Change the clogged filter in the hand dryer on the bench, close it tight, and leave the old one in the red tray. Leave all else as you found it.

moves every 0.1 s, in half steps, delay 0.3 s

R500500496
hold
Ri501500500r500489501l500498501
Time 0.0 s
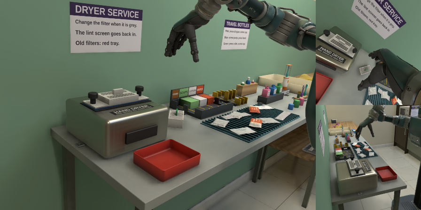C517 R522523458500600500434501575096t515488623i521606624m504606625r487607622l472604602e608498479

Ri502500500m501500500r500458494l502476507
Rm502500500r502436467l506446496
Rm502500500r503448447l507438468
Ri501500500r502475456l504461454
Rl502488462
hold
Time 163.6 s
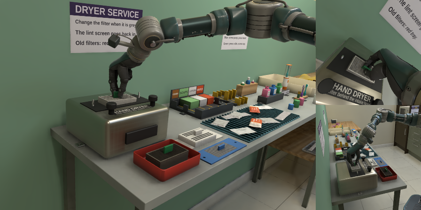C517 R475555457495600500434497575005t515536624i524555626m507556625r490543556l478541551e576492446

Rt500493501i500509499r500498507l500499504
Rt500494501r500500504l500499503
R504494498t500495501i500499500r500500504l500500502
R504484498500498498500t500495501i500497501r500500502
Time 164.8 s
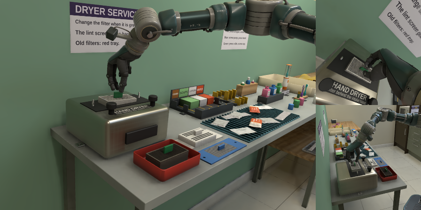C517 R475551457500600500432500573015t515532625i523562626m507561625r490541565l478539559e575490445

Rt500506500i500494500m500495500
Rt500506500m500495500
Rt500506500i500494500m500494500
Rt499506500i500494500m500494500
Ri500494500m500494500
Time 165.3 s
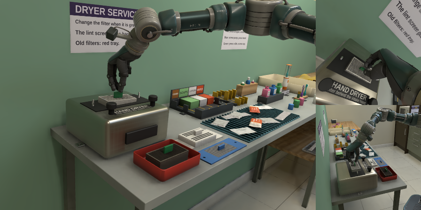C517 R475551457500600500432500573005t516537625i523557626m507557626r490540566l478539559e575490445

R502500496t500510497i499495498m499496498r500500499e496496496
R502510496t502519493i498491496m499492496r500500497l501500498
R502522496t502517494
R502532498t503526488i497488494m499488493r500500497l501500497
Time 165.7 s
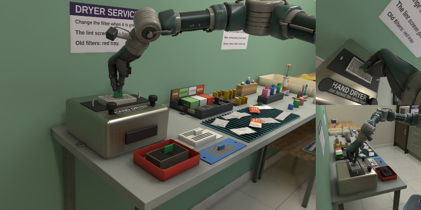C517 R475551457500600500432500573000t515542625i524551626m507552626r490540566l478539559e575490445

R502538498t503526488i496487495m498487493r500500497
R502540498t503527487r500500497l500500498
R504540496t503528486i496487494r500500497l500500498
R504538496t504530485i497486493m496486492r500500497l500500498
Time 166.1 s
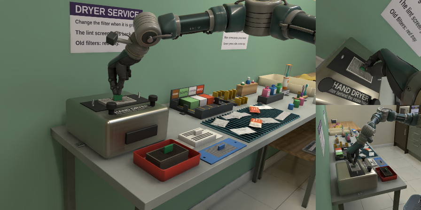C517 R475555457500600500432500573000t515544624i523550625m509552625r490540562l479540557e574491445

R506536498i498485493l500501498
R506524498t505532484m497485492r500501498l500501498
Rt507533483i502483492m498485491l500501498
Rt507533482i502482492m499484491r499501498l500501498
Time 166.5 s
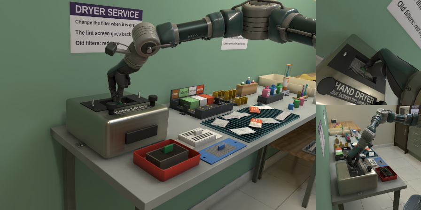C517 R474560457499600500432499573000t513544624i517552625m506551625r490540559l479540554e573494445

Rt507534482
R506524500i497484492r500501499l500501499
R506510500t506530484i498486493m499486492r500501500
R506486502t504512494i500498498m500497497r500500502l500500501
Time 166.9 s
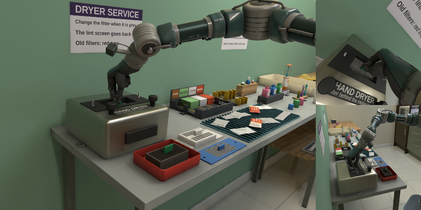C517 R474560457499600500432499573000t513545624i521550625m506551625r490541557l478541552e573494445

R508460499t502491499i501513501m501510500r500499506l501498506
R514432497t500483500i500516501m501514500l501498507
R533428490
R553450486i500507500r500500502l500499503
R579474485r500500502e570490527
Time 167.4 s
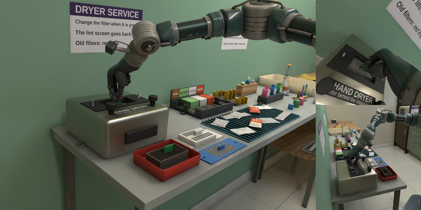C517 R475556457500600500432500573000t515544623i524555625m506556624r490541561l479540555e575491446

R601488483r500500502
R623492478500500500500r500500502
R639494475r500500502
R646494472500500500500
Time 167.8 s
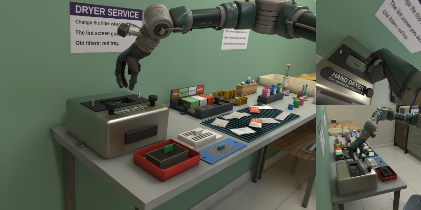C517 R487547455500600500432500573022t515529624i524565625m506565625r490540564l479539559e589489451

R648494472
R646494472
R647494474502502498500
R639496475e623596476
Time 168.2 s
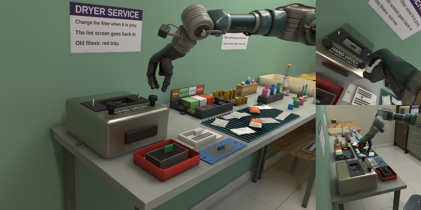C517 R518547449499600500432500573022t515528624i524565625m506565625r490540566l479539559e615499457

R625500478
R605516479
R585538484
R561564488e573560451
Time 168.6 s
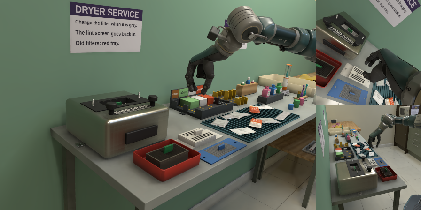C517 R545546444499600500432499573022t515528624i524565625m506565625r490540566l479539559e639517453

R534586494e558542460
R512602495e542508475
R502612498e530468494
R498602496e511454507
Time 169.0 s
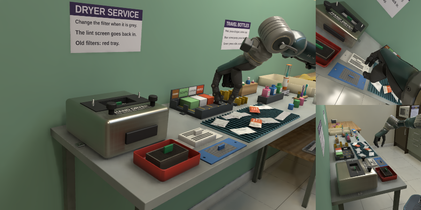C517 R558556442500600500432500573022t515528624i524565625m506565625r490540566l479539559e654529444

R500582496e497458512
R498550496498498502500e495470508
R500522498
hold
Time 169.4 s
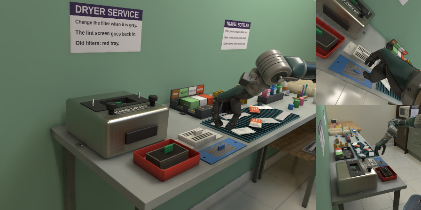C517 R559579442501600500432500574022t515528624i524565625m506565625r490540566l479539559e656522445

hold
hold
hold
hold
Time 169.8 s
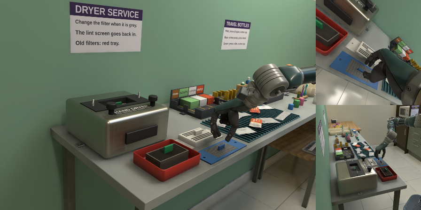C517 R559582442500600500432500573022t515528624i524565625m506565625r490540566l479539559e656520445

R498500498
hold
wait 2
R500516494e494490504
R501532492500496500500e489476509
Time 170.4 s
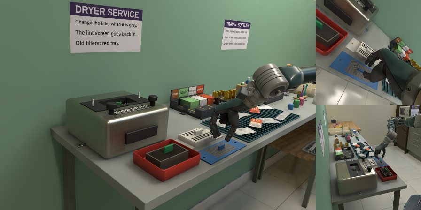C517 R559582442500600500432500573022t515528624i524565625m506565625r490540566l479539559e656520445

R501540492e487470513
R502536496e487478511
R500522496e488490507
Re496496502
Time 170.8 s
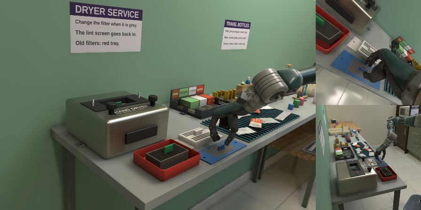C517 R559587442500600500431500572022t515528624i524565625m506565625r490540566l479539559e653516447

hold
hold
Rt501501500i500498500m500498500
Rt501504500i500496500m500496500
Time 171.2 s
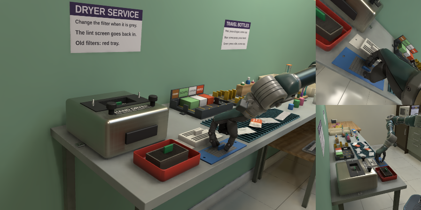C517 R559589441500600500431500572022t514529624i524565625m506565625r490540566l479539559e652514448

Ri500496500
Ri500496500m500496500
Rt501503500i500495500m500496500
Rt501503500m500496500
Rt500504500i500495500m500496500
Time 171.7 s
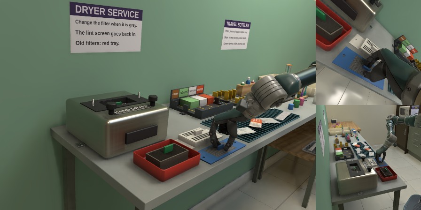C517 R559589441500600500431500572014t515531624i524561625m506561625r490540566l479539559e652515448

Rt500504500i500495500m500496500
Rt500504500i500499500m500496500
R502502498t500504500i500501500m500495500
Rt500504500m501500500
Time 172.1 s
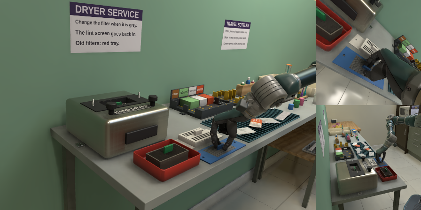C517 R559589441500600500431500572007t515535624i524556626m506557625r490540566l479539559e652515448

Rt500505500m500501500
Rt500503499i499497499m500497499
Rt501509497i499494498m499493497r500500498l500501498
Rt502514494i498491497m499489495r500500497l501500497
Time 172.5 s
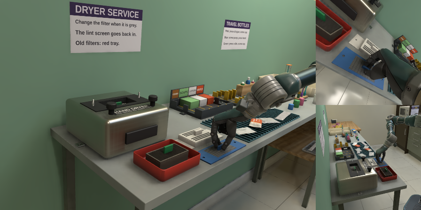C517 R559589441500600500431500572004t515537625i524557626m507556626r490540566l479539559e652515448

Rt502516494l501501497
R502498498r500500497l501501498
R502478498r500500497l500500498
R500454498l500500498
R500424498r500500497l500500498
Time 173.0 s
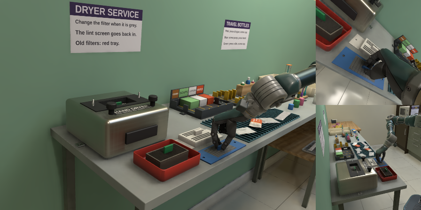C517 R559589441500600500431500572001t515538624i523555625m506554625r490540562l479540556e652515448

R500402498502500500500e527510484
R502390498t501516494r500501497l500501498
R500390498
R494400500
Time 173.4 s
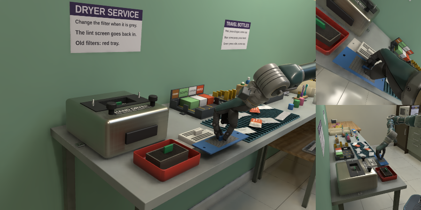C517 R559573441500600500430500572001t515538624i523555625m506554625r490540559l479540554e656515446

R484412501r499501498l500501498e473502512
R462432506500502498500e450494527
R439452510e426482537
R417474513
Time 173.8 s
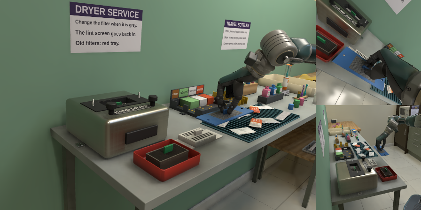C517 R558555442499600500430500572001t515538624i523555625m506554625r490541557l478541552e655516446

R405490514r500501499
R395498515
R391502517
R389500517
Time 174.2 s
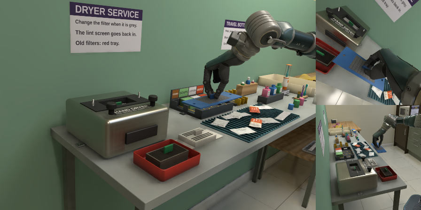C517 R543548445501600500431501572001t515538624i523555625m506554625r490542556l478542551e638510454

R389500517
R389500517e402474500
R389502517e403472494
R389500519500502502500
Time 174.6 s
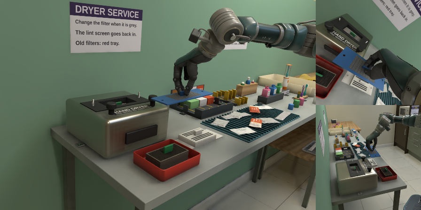C517 R520549449501600500431501572001t515538624i523555625m506554625r490543556l478542551e616504457

R391500517
R391500519
R395500519
R409500516
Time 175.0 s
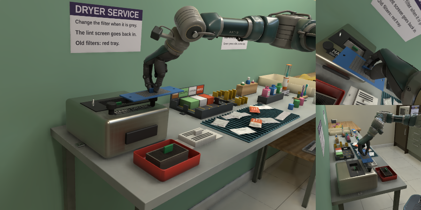C517 R495549453501600499432501573001t515538624i523555625m506554625r490543556l478542551e595499454

R431502511
R456508507
R476516504
R490512503
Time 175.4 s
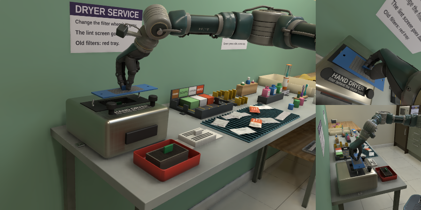C517 R477549456500600500432501573001t515538624i523555625m506554625r490543556l478542551e578498449

R498504500t500516494r500501500
hold
hold
hold
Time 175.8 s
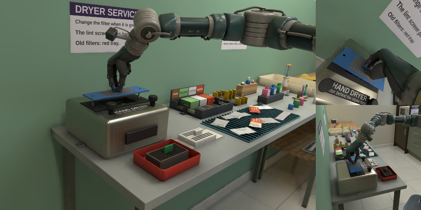C517 R475551457500600500432500573001t515538624i523555625m506554625r490543556l478542551e575499447

hold
R504498496
hold
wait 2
R504498496500496504500
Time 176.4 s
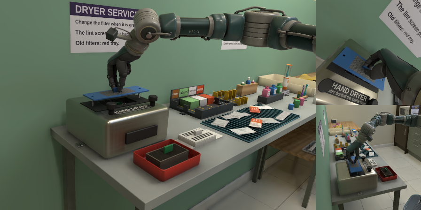C517 R475551457500600500432500573001t515538624i523555625m506554625r490543556l478542551e576499447

R506500494501494508500
R508500493
hold
hold
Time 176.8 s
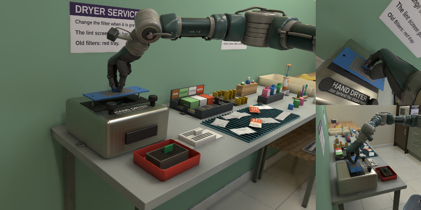C517 R475552457497600500430498571001t515538624i523555625m506554625r490543556l478542551e577500448

hold
hold
R502498498500498500500
R500500498
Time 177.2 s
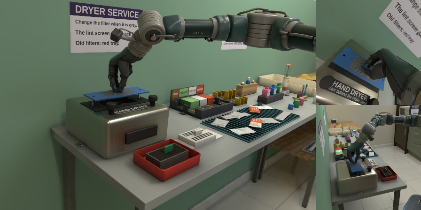C517 R475552456496600500430497571001t515538624i523555625m506554625r490543556l478542551e578500448

R500502498
R500506496
R502506496
R502506496
R502504498
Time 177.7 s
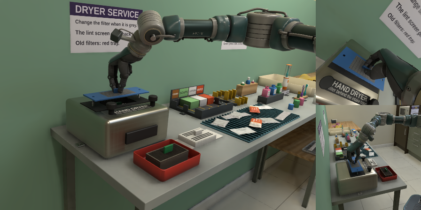C517 R475552456497600500429497571001t515538624i523555625m506554625r490543556l478542551e578500448

R502506498
hold
hold
hold
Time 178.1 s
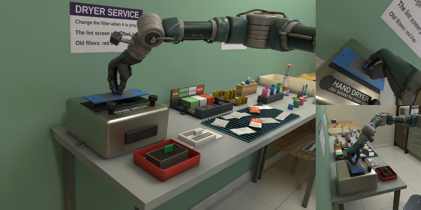C517 R475554456496600500429497571001t515538624i523555625m506554625r490543556l478542551e578501448

R502508496
R502518496
R502522496
R502514498
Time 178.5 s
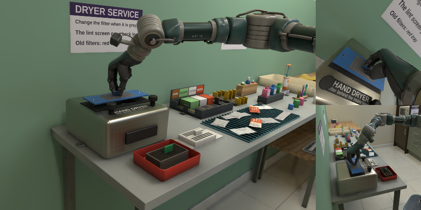C517 R475555456496600500429497571001t515538624i523555625m506554625r490543556l478542551e578501448

R502506498
hold
hold
R502498498t500508497i500497499m500496498
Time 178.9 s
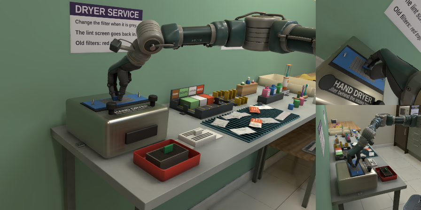C517 R475558456496600500429497571001t515538624i523555625m506554625r490543556l478542551e577502448

R502496498t500501500i500499500m500499500
Rt500499500i500501500m500501500
Rt500498500i500502500m500502500
R502496498t500498500i500503500m500502500
R502490498t500498500i500503500m500503500
R502472498t500492500i500508500m500509500r500498504l500499503
R506454498t500491500i500509500m500510500r500499503
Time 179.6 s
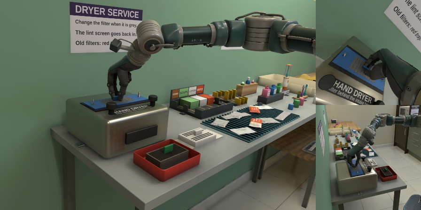C517 R475558456497600500429497571006t515536624i524557625m506556626r490543556l478542551e577502448

R520450497r500498507l501498506e520480507
R540458497r500500504l500499503e537480514
R566474500r500500504e558492522
R588488502500502500500r500500502l500500502
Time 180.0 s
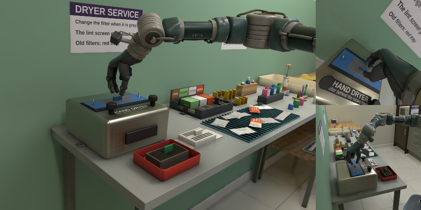C517 R476551456496600500429497571023t515527624i524566625m506566626r490542560l478540554e579500449

R614494502r500500502
R634494503500502500500
R646492502500502500500r500500502l501500502
R646492502500504498500r500499501
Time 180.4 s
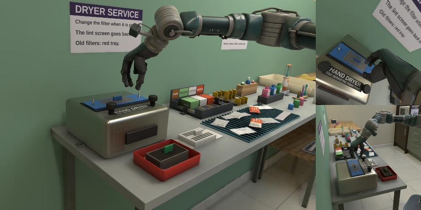C517 R493548457496600500430497571026t515526624i524567625m506567626r490541564l478540557e595500454

R638494501r500499501
R628498502500502496500
R610510501500502496500
R592526500e589530476
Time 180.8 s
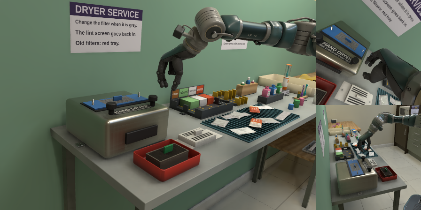C517 R522547458496600500431497573026t515526624i524567625m506567626r490541566l479540559e622505457

R562552500500500496500e563526480
R538576498
R516596497
R506604498500500498500
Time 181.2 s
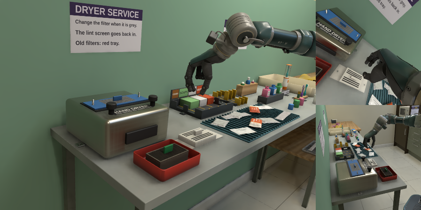C517 R540552458498600500432498573026t515526624i524567625m506567626r490540566l479540559e641511453

R500588498500500498500
R500564496500500498500
R502532496
R502510498
